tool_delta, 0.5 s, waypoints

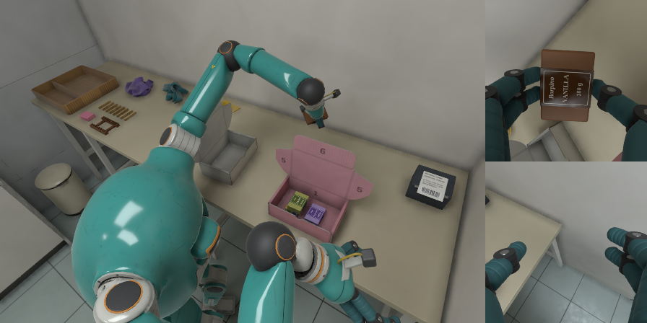R 186 509 167, 77 64 -5, -6 0 -100, 85, tips 0 -52 145, 12 50 146, -12 51 147. L 202 576 777, 24 76 61, 26 55 -79, 47, tips 0 33 145, 12 -32 147, -12 -32 147. Base. Camera 855, -7 71 70, 100 10 0

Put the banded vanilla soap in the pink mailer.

R501500499500500500501t500500500i500500500m500500500 L474547362533500472486t500489498i500509499m500508499
